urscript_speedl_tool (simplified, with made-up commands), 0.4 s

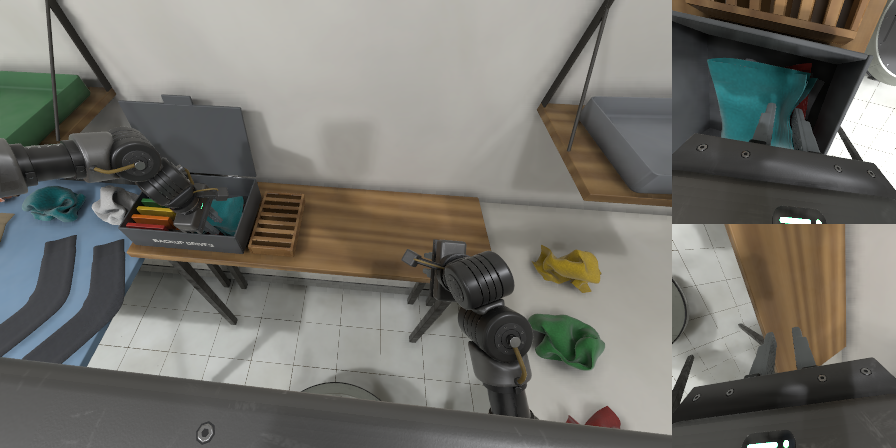R 209 581 305, -3 82 56, 8 -56 82, 24. L -319 629 445, 13 98 18, -10 20 -98, 24. Base. Head 6 54. Camera 679, 0 81 58, 100 0 0

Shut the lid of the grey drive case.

right: speedl(in_tool([0.000, 0.000, 0.000, 0.00, 0.00, 0.00]), a=5)
right: rq_move(200)
left: speedl(in_tool([0.002, 0.009, -0.031, -0.15, -0.03, -0.01]), a=5)
left: rq_move(192)
set_base([0.000, 0.000, 0.000])
set_head([0.00, 0.00])
